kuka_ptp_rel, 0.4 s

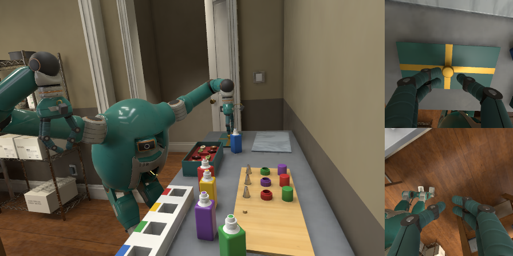R joints 104 117 -41 113 -56 115 -62, 332 -410 196, 0 0 -100, 11 -99 0, 12, tips 0 -15 145, 12 14 146, -12 14 147. L joints 111 120 -69 131 -67 91 -21, 341 377 60, 1 0 -100, 50 -87 1, 29, tips 0 24 146, 12 -22 147, -12 -22 147. Torso joints 377. Base. Camera 1080 -578 378, -71 66 -23, 69 72 -9

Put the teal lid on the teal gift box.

R: GRIP(11.6)
L: PTP_REL {A1 -0.95, A2 0.05, A3 -0.78, A4 0.48, A5 -0.97, A6 -1.51, A7 -0.08}
L: GRIP(29.0)
